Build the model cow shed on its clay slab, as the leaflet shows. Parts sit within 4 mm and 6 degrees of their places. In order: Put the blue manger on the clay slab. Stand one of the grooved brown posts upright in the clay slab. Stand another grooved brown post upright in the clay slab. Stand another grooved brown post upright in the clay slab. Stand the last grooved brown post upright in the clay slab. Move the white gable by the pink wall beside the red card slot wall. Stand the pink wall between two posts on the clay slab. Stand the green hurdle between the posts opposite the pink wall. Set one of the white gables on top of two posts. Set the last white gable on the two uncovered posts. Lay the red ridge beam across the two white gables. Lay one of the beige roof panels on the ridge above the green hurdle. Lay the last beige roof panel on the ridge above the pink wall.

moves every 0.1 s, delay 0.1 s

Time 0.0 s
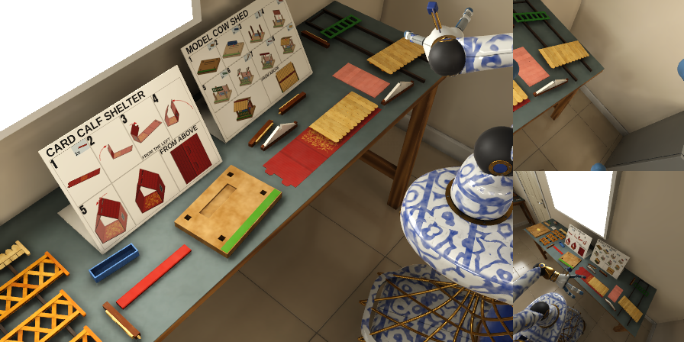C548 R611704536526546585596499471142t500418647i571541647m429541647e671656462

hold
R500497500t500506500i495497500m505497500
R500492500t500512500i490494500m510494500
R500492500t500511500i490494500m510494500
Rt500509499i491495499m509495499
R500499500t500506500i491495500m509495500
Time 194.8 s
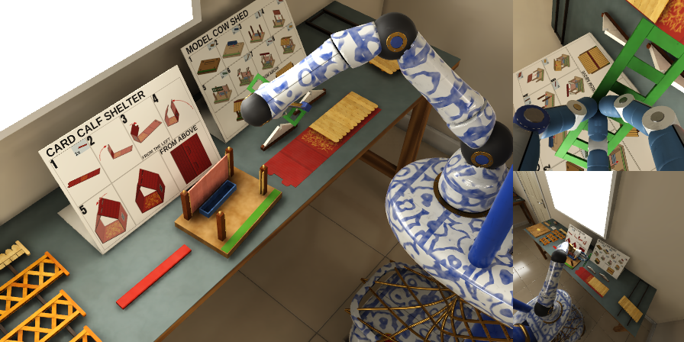C548 R516750540523552582445577467003t500490645i509504646m492504646e571676502

R490493455513474490500
R489494452514472490500
R489495451514472491500e499496476
R489497451515472493500e498499478
R489499451515471494500e498500478
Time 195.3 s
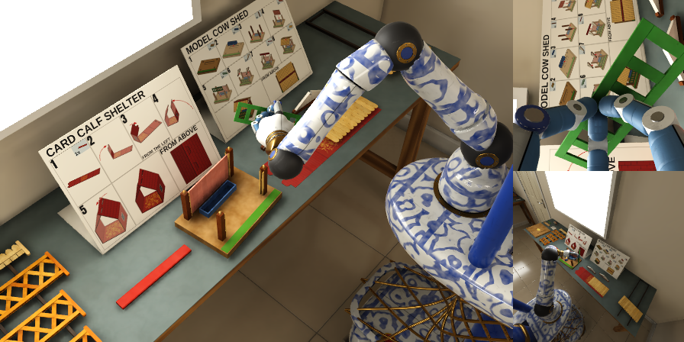C548 R509746516486530594476592468003t500490645i509504646m492504646e570673489

R489501450515471494500e497501478
R489504450515471495500
R489508451515471497500t500507497i488494493m511494493
R489511454514471498500
R491515461512475499500t500506497i489495494m510495494
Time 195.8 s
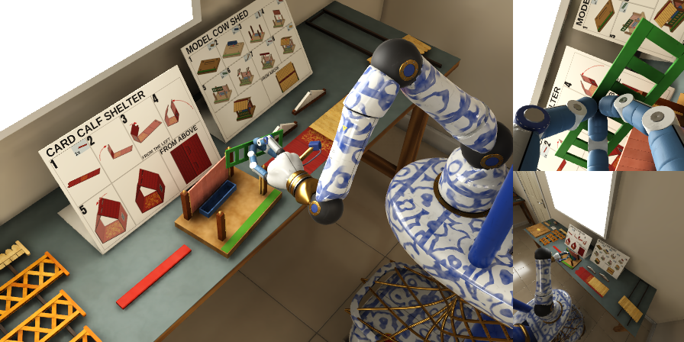C548 R501748490440508579497599487003t500490646i509504646m492504646e568674477

R493519469509480500500t500507496i488494493m511494493
R494521479506486500500t500508496i486493492m513493492
R496520487504491500500t500506497i489495494m510495494
R499513495
R500504499
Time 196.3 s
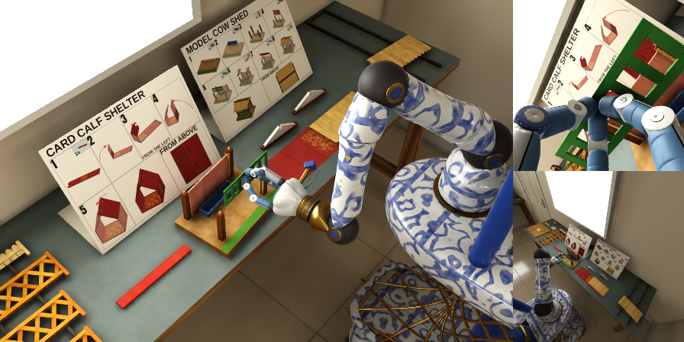C548 R497757476420500560500600500003t500490646i509504646m492504646e562682470

hold
hold
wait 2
R499501500500499501500
R497502500500499503500
R496503501500499504500
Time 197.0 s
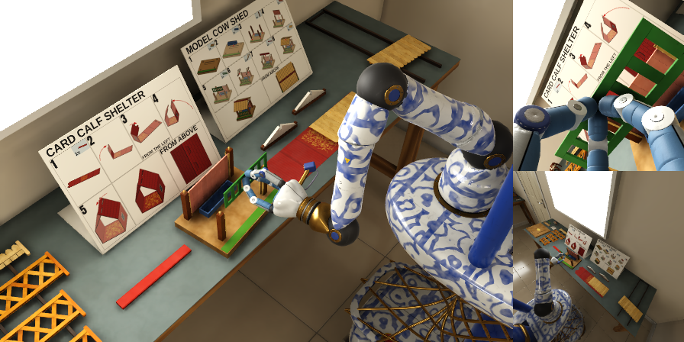C548 R497758476420499560499600500003t500490646i509504646m492504646e561683470

R495504500499499505500
R496504500499500504500e496508494
R498504500500500502500e498505492
R500504500e500502492
R500504501
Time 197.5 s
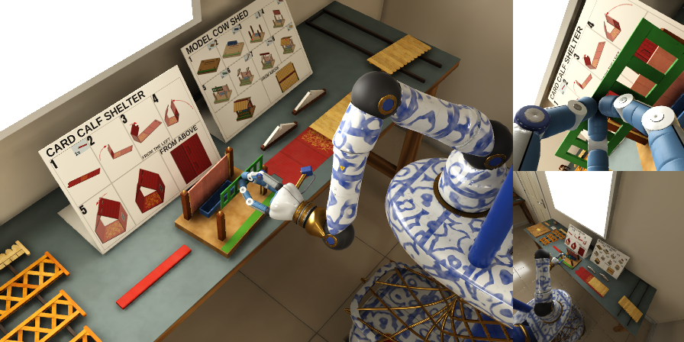C548 R495760476419495559493600499003t500490646i509504646m492504646e559687468

R500504501
R501503502
R502502502501500499500
R501503501503500498500
R500504499504500497500
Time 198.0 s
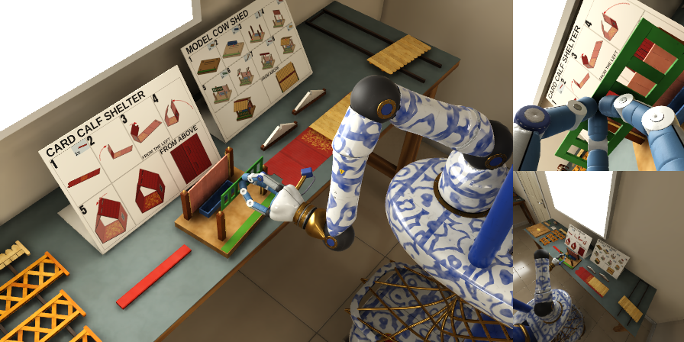C548 R495762477419494559493600500003t500490646i509504646m492504646e559688467

R499504499
R499503499
R499503499
R500503499501500500500
R500503500
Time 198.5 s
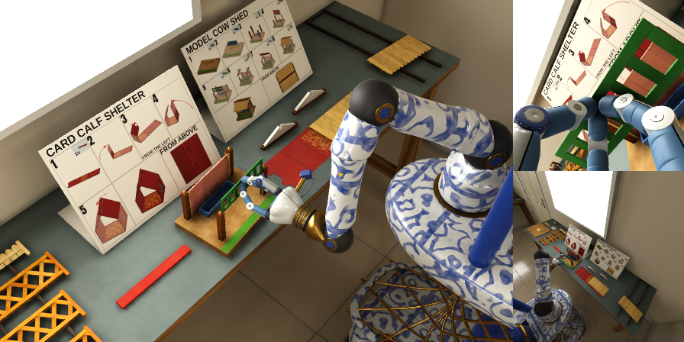C548 R495764477419495558496600504003t500490646i509504646m492504646e558690466

R500503500
R500504500
hold
hold
R500500500
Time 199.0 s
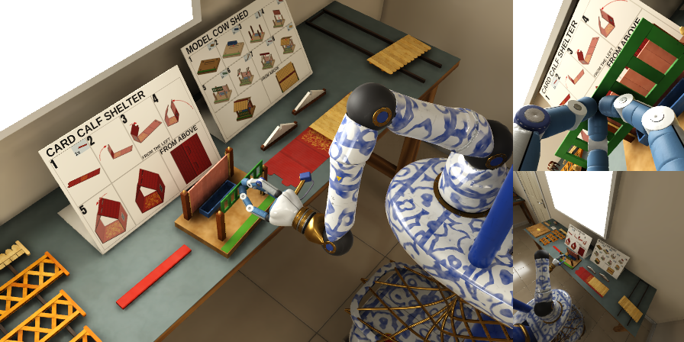C548 R495765477419494558496600505003t500490646i509504646m492504646e557692465

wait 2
R501509500e498506493
R501519500499500499500e496513487
R500525500e493519488
R500526501
R500528501
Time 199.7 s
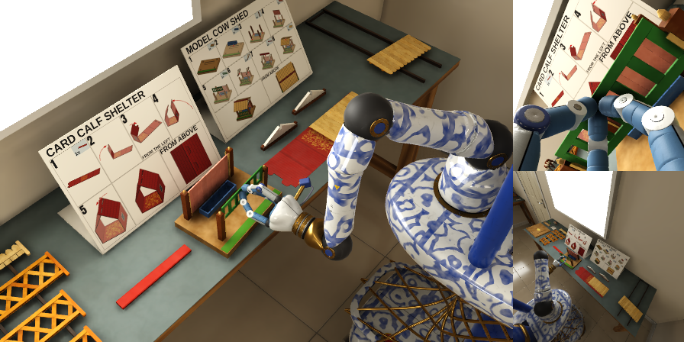C548 R495772476419495558496600504003t500490646i509504646m492504646e555696461

R500527501e494523489
R500522501e497518488
R500516500e498513491
R500512500e499508493
R500509500e499507496
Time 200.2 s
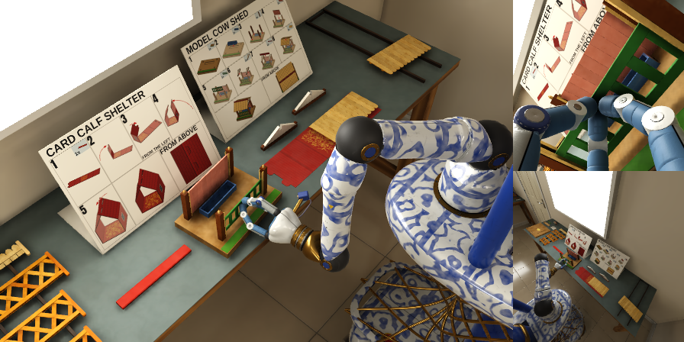C548 R495784477419495558496600504003t500490646i509504646m492504646e552707457

R500505500
R500502500
Rt500508496i488495493m512495493
Rt500509495i486494492m513494492
R500500500500500500500t500511494i485493490m514494491
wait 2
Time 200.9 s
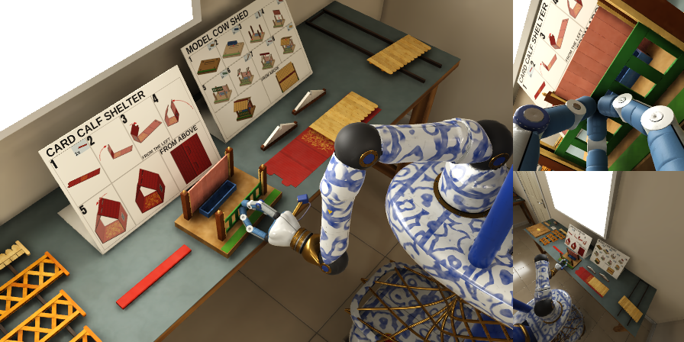C548 R495786477419494558496600504003t500489646i509503646m492503646e552709455

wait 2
Rt500508496i488495493m511495493
Rt500502498i496500497m503500497
Rt500497500i503504500m496504500
Rt500495501i505505501m495505501
Ri505505501m494505502
Rm497502501
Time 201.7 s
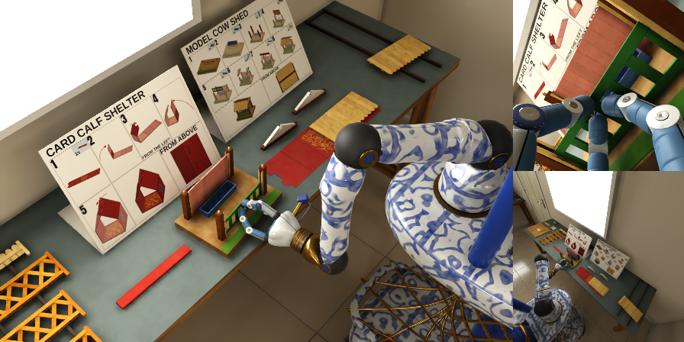C548 R495786477419495558496600504013t500485646i513507647m488507646e552709455

R505499497t500494500i506504500m494504500
R510499494499500499500t500491500i508505500m492505500
R512499492t500492500i507504500
R511499492e504498490
R507499495e504499490
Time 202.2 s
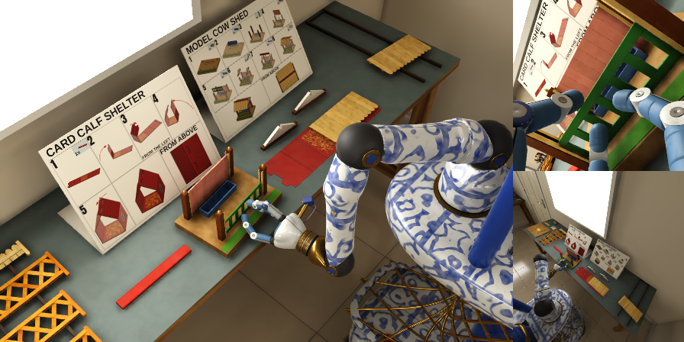C548 R499786474419496558497600503032t500476647i521512647m480512646e552708454

R503499498
hold
hold
R507493497501503498500e506492491
R513487494503507496500e512484483
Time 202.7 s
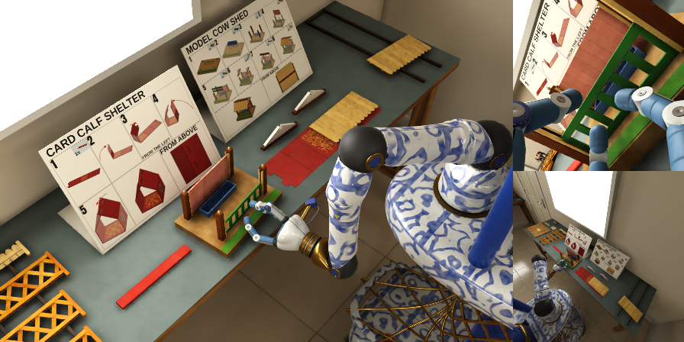C548 R500786473419496558497600503034t500475647i522513647m479513647e553708452

R516484494504512492500
R517483497505517488500
R519482501505521484500
R522480504504524481500
R523480511502525478500
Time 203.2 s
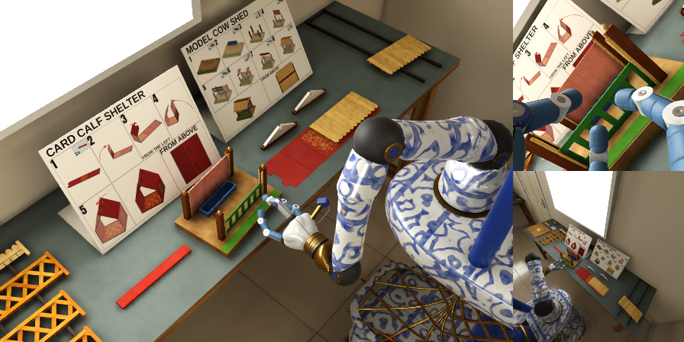C548 R510777473438505578519598509034t500475647i522513647m479513647e559698448

R522481517500525477500
R519483522497524476500
R516485526493523476500
R514487531490522476500
R512489534487521476500
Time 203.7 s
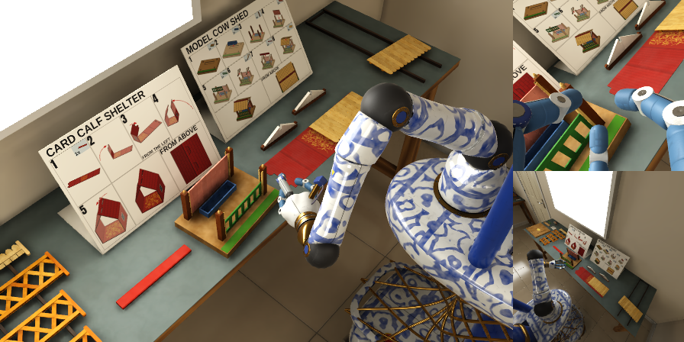C548 R521769483483527595558581487034t500475647i522513647m479513647e562686458

R509491537483519478500
R507492539479517480500
R505494542476515482500
R503496544474513485500e509491552
R501498547471511489500
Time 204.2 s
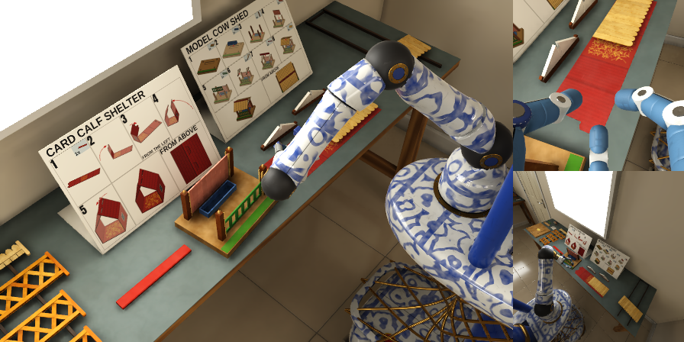C548 R527766503527557577571543444034t500475647i522513647m479513647e565678480

R499499548469509493500
R498500549468506498500
R496503551468504503500
R495506552469502509500
R494509553471500515500
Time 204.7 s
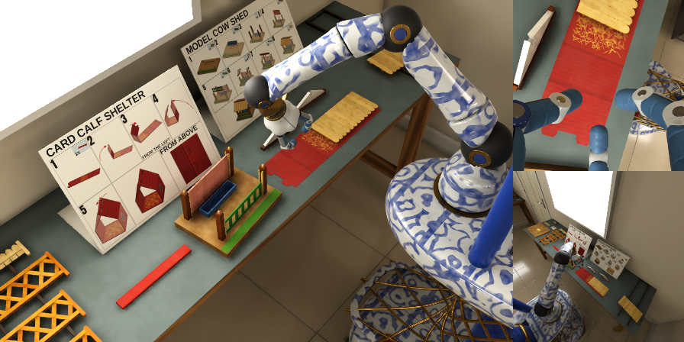C548 R527768527538587530564499423034t500475647i522513647m479513647e574675507

R493512551475498520500e535508552
R492515548479497523500e537512551
R492518540485497523500
R493519531490497521500
R494521519495498516500
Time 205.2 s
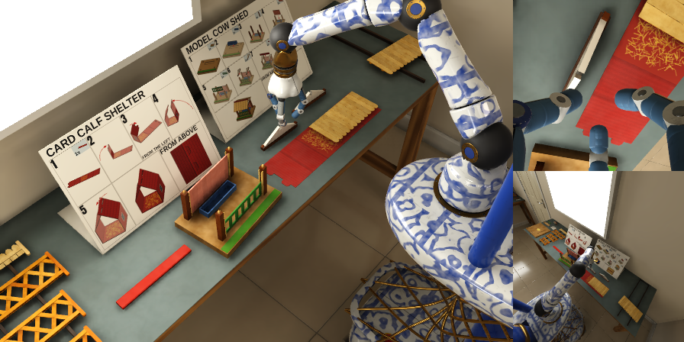C548 R522776549503600494568493427034t500475647i522513647m479513647e591680533

R496520511498499511500
R498513504499499506500
hold
hold
hold
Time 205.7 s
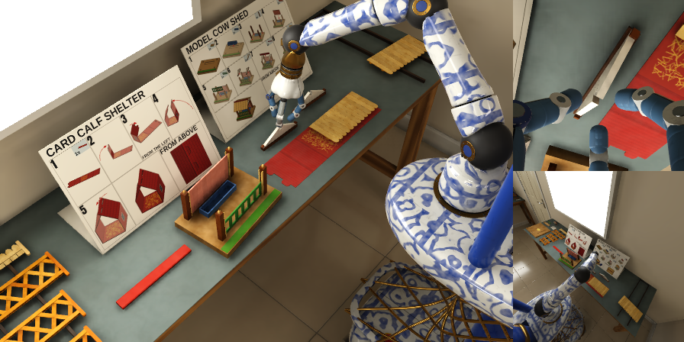C548 R520783553490599490570500429034t500475647i522513647m479513647e597684540

R500508498500500499500
R500516496500500498500
R500519496
R500518497t500503500i498498500m502498500
R499517498t500505500i496497500m504497500
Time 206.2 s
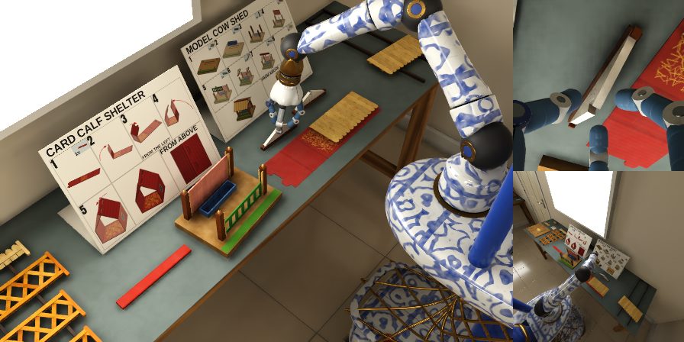C548 R520789552492599490570499429034t500475647i522513647m479513647e595686540

R499515498t500505500i496497500
R499509499t500505500i495498500m504498500
Rt500505500i495498500m504498500
Rt500505500i495498500m504498500
Rt500505500i495497500m505497500
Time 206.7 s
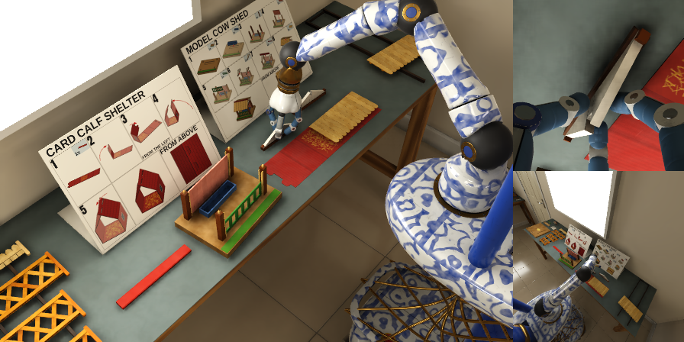C548 R520794551492599490570499429019t500483647i515509647m484509647e593689541

Rt500505500i495497500m505497500
Rt500501500i495497500m505497500
Ri500499499m505497499
Rt500500499m506496499
Rt500505498i496497498m503497498
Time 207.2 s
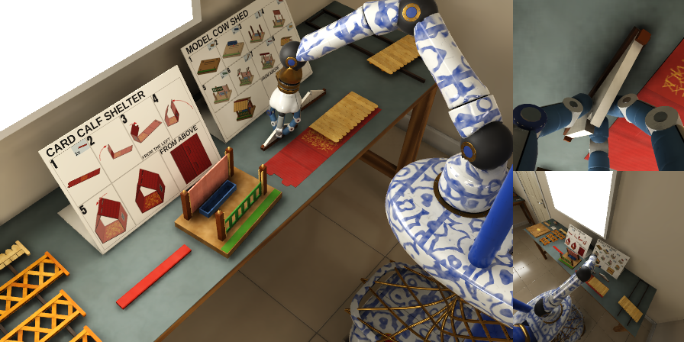C548 R520794551492599490570499429011t500485647i511507647m490506647e593689541

Rt500510496i489493495m507495495
Rt500515493i484490491m512492491
Rt500516492i486490491m513490491
Rt500514493i487490491m513490491
hold
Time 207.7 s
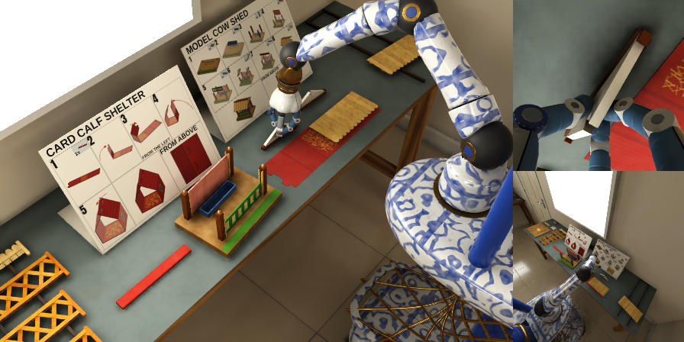C548 R520794551492599490570499429004t500487647i506506645m494506645e593689541

R500498500
R500489500
R500478499500501500500
R499471495503507503500
R497468490507514506500
R493465481508521509500
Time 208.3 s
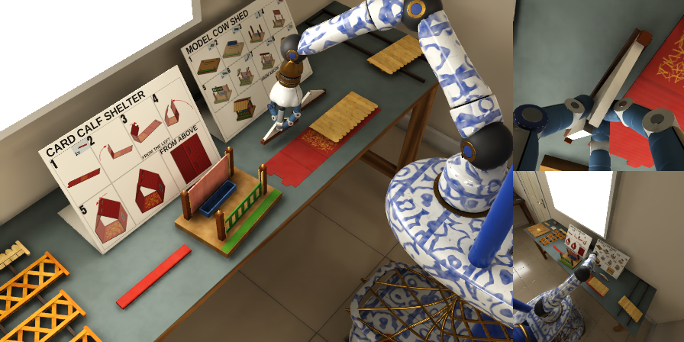C548 R520787551490599492567501426004t500487647i505506645m494505645e595684539

R488464474506526511500
R485465468502528511500
R483466463499529511500
R480468460495530509500
R479469458491530507500
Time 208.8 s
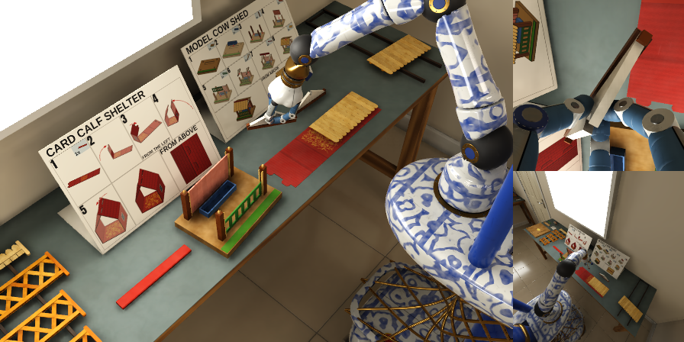C548 R513769538473596510526517405004t500487647i505506645m494505645e597665518

R478472457488530503500
R477474457487530500500
R476478457488529496500
R478483459489528494500
R481494465493524493500
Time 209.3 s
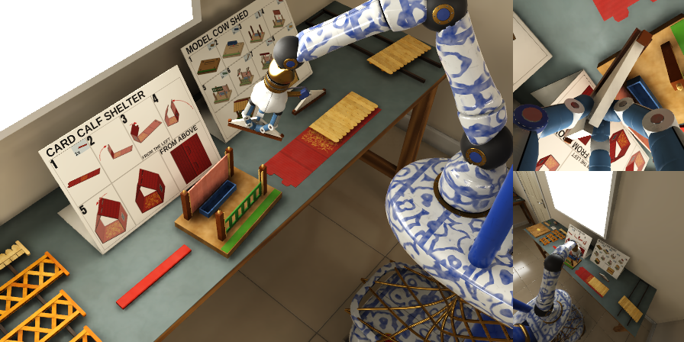C548 R501754516475596509471501404004t500487647i505506645m494505645e591661504

R485505473496519493500
R490513484498514494500
R496516492499509496500
R499511497499504498500
hold
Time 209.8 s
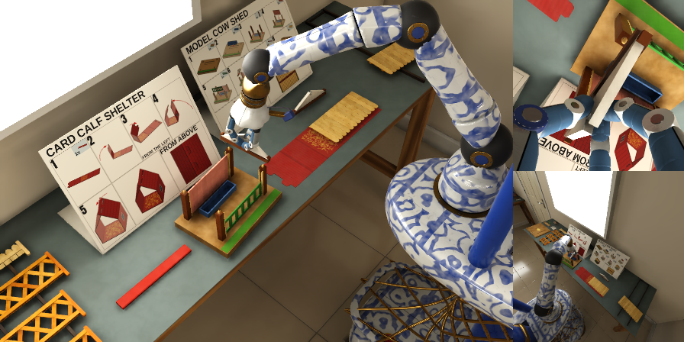C548 R494757504488599508442500418004t500487647i505506645m494505645e579668499

hold
hold
R500501500501500500500
R500503501502501499500
R500504501502501498500
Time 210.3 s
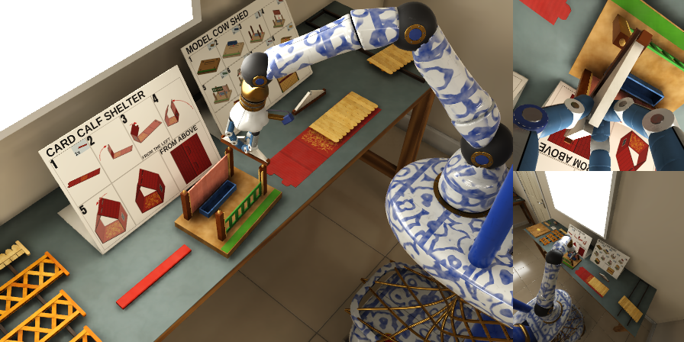C548 R494758504489599509441501419004t500487647i505506645m494505645e578668499

R500504501502500497500
R500505501502500497500
R500505500502500498500
R500505500502500498500
R500505501503500498500
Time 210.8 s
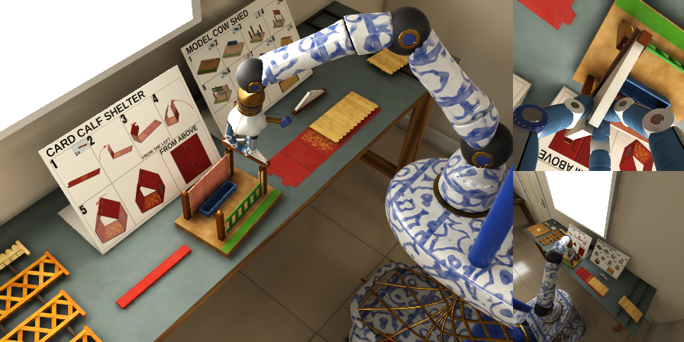C548 R494761504494599512441506419004t500487647i505506645m494505645e576670498

R500505501502500498500
R500505500
R500505500t500515492m512491492
R500505500
R500505500
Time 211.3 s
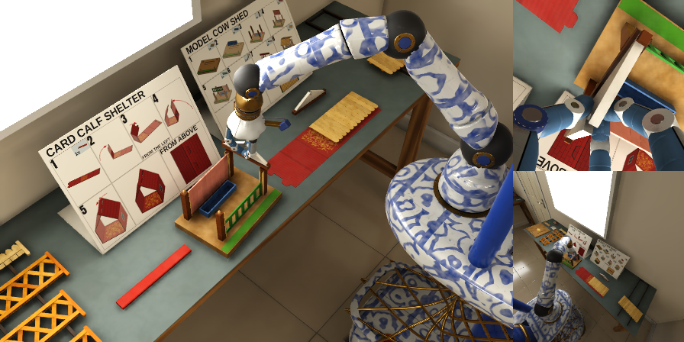C548 R494764504496599514441509420004t500487647i505506645m494506645e573672498

R501505500
hold
R500500500
hold
hold
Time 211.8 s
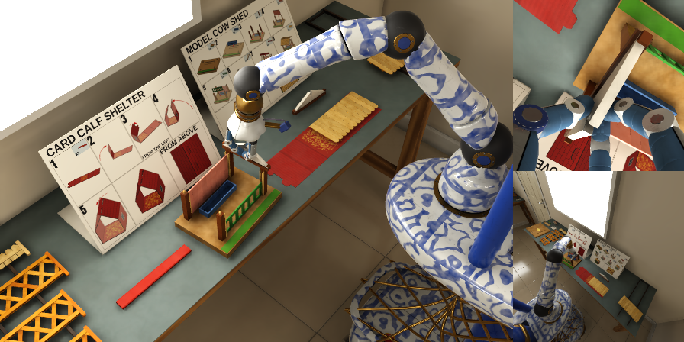C548 R494765504496599514441509420003t500487647i505506645m494506645e573672498

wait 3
R500494500
R500488500
R501485501
R501487501500500501500
R500492500
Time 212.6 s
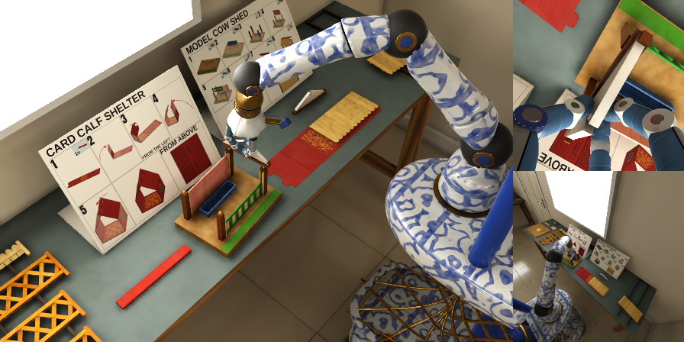C548 R495761504496599514441509420004t500487647i505506645m494506645e574671497

R500496500
R500499500
hold
hold
R500502500
R499504500
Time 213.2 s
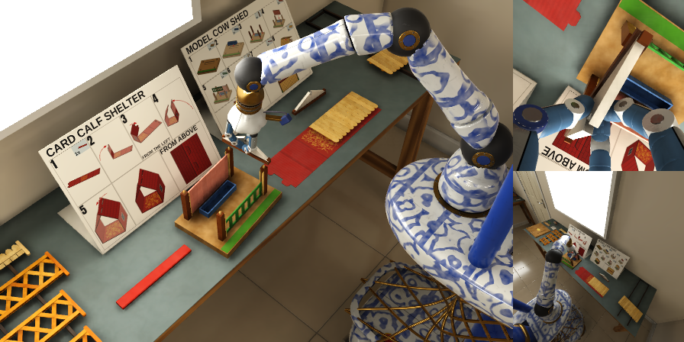C548 R495759504495599514441509420004t500487647i505506645m494506645e575670497

R499505500500500499500
R499504500
R500504501
R500505501
R500505500
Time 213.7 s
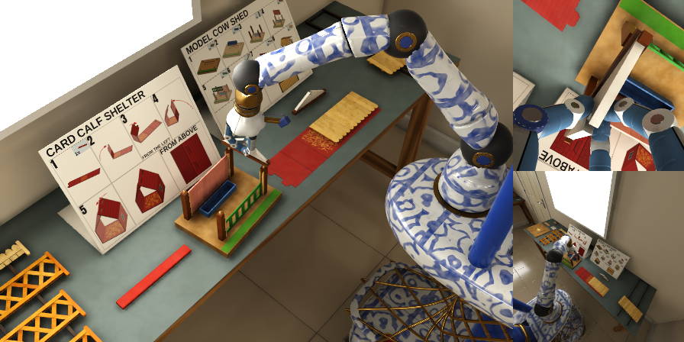C548 R494761505496599514441509420004t500487647i505506645m494506645e574672497

R500505500
R500505500
R500506500
R500499500
hold
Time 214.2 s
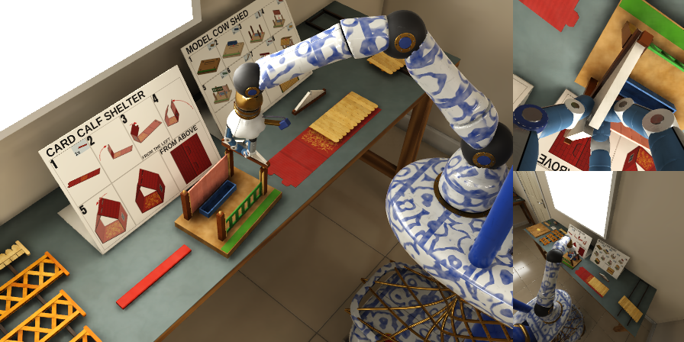C548 R494763505496599515441509420003t500487646i505506645m494506645e573672498

Rm513490491
hold
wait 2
R500495500
R500491500
R500490500500500499500
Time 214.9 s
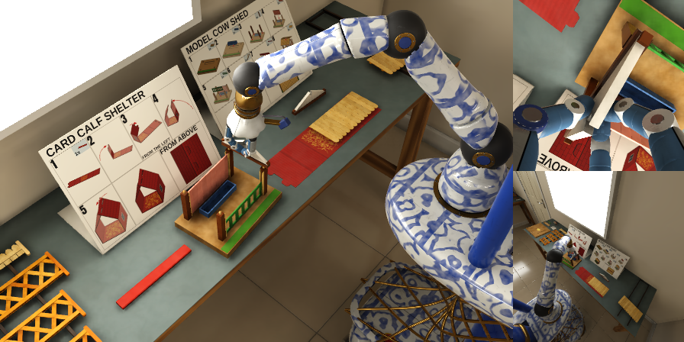C548 R494762505496599514441509420003t500487646i505506645m494506645e574672498

R500492500
hold
R500498500
hold
hold
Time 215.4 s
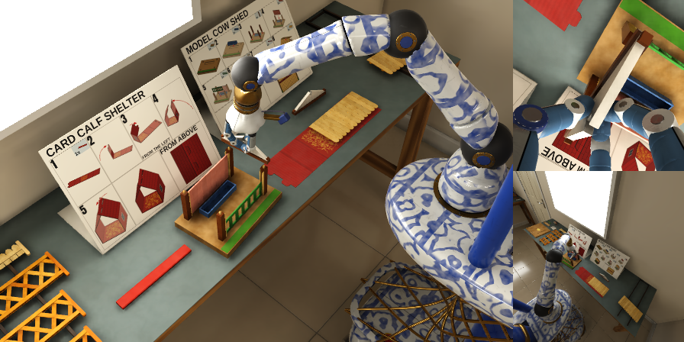C548 R494759505497599514441510420003t500487646i505506645m494506645e574672497

hold
R500502500
R500504500
R501506500
R501506500
R500505500
R500505500
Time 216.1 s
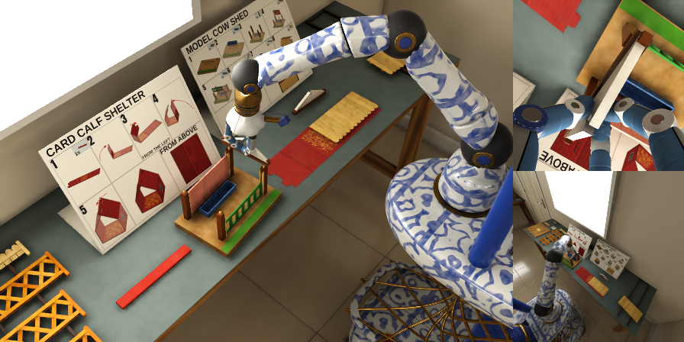C548 R494761505497599514441510420003t500487646i505506645m494506645e574672497

R501505500
R501505500
R500505500
R500505500
R500505500
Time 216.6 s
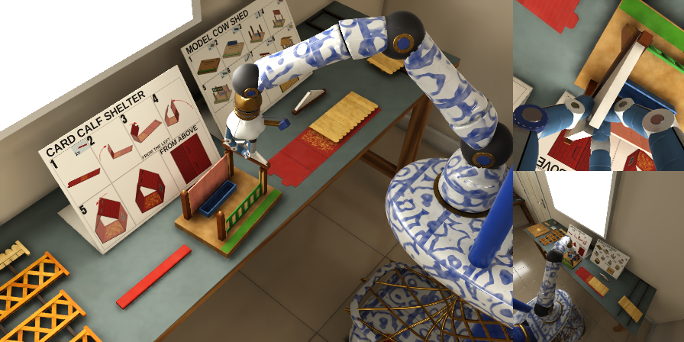C548 R494764505497599514441510420003t500487646i505506645m494506645e573673498

R500504500
hold
hold
R500500500
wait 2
R500500501
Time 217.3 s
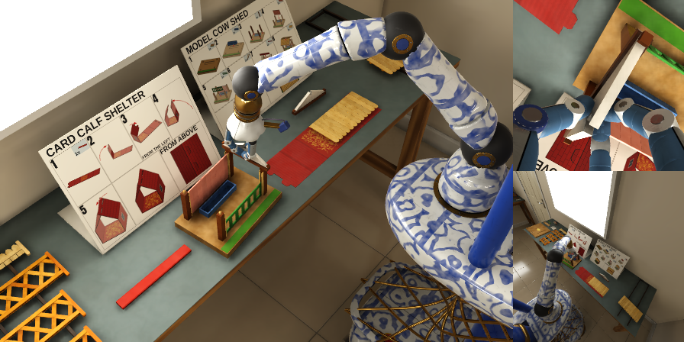C548 R494765504497599514441510420003t500487646i505506645m494506645e573673498

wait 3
Rt500507497i494495496m507495496
Rt500499500i499500500m501500500
Ri501500500m499500500
Rt500499500i501501500m499501500
Rt500499499i502501499m498501499
Rt500498499m498501499
Rt500494499i507503500m493503500
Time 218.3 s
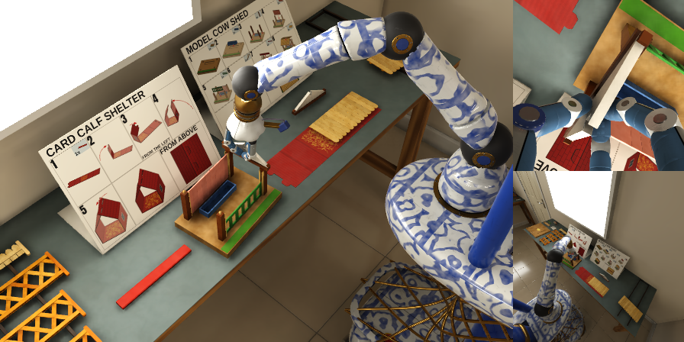C548 R494765505497599514441510420008t500484647i507507645m492507646e573673498

Rt500495500i508502501m493502501
Rt500498500m494502501
Ri504501501
R500494499t500496500i507503501m493503501
R501484498
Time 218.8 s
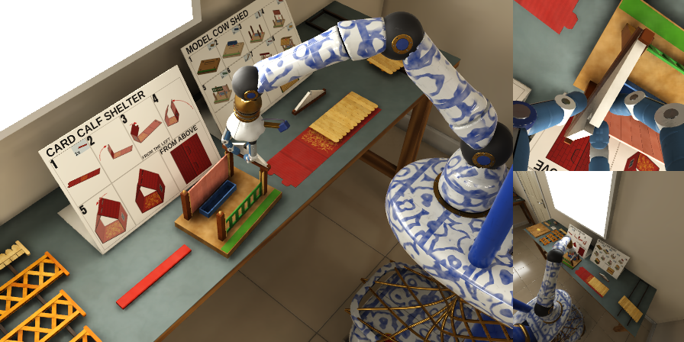C548 R494765505497599514441510420022t500480646i515510646m485510646e573673498

R501478497
R502477497
R501483497
R501491498
hold
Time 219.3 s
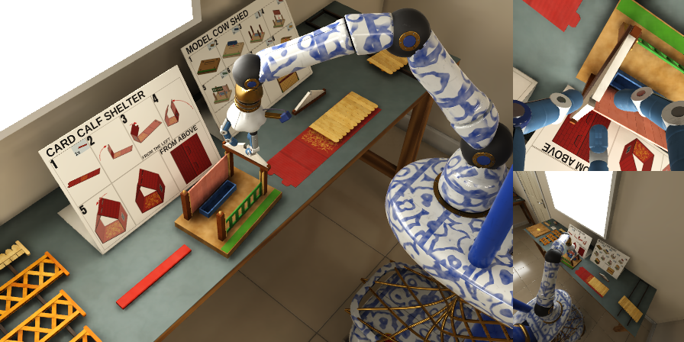C548 R495756503497599514441510420033t500476646i521512647m479512647e575670496

R500500500
hold
R502495503499501501500
R506486507499503503500
R512483515499507507500
R518486526499512512500
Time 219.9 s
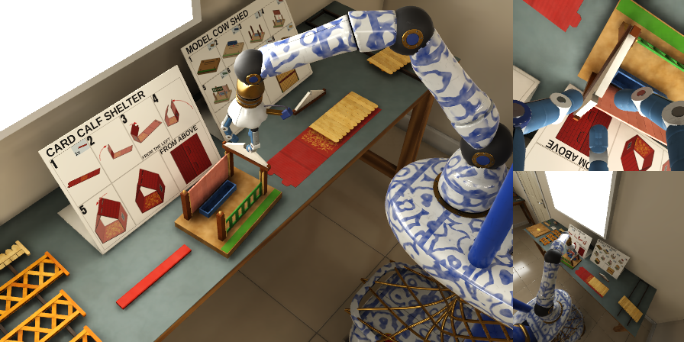C548 R496753504495599514440508421033t500476646i521512647m479512647e578668497

R523495539498517515500
R526502548497522517500
R528509552496524517500
R528512553495525517500
R528514553495526514500
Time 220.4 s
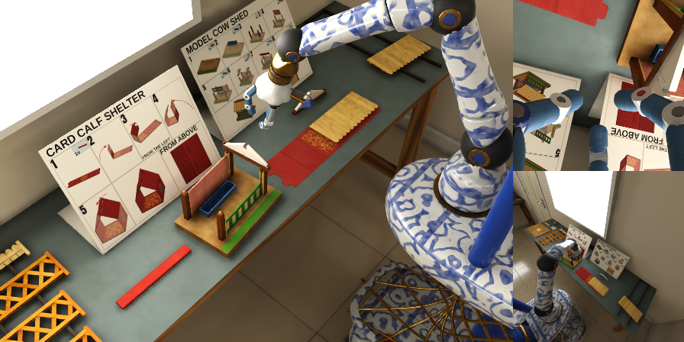C548 R507751524474595515418486444033t500476646i521512647m478513647e596657498

R527516553495526511500
R526518552495527508500
R525519552495528504500
R525519551495529500500
R524520551495530496500
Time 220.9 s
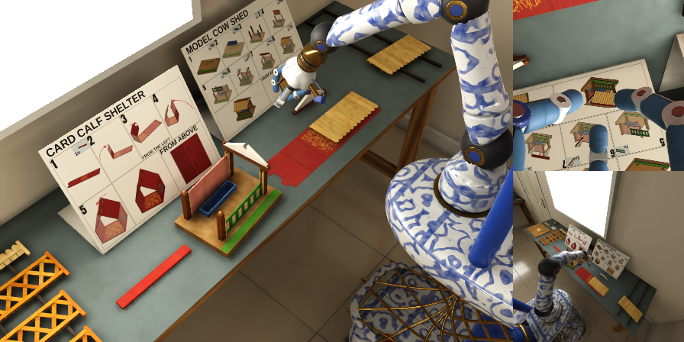C548 R521760552465591523406467490033t500475646i521512647m478512647e601657504

R522521549496531492500
R520523546498531488500
R519524542500530485500
R517524538501529484500
R513524531502525484500
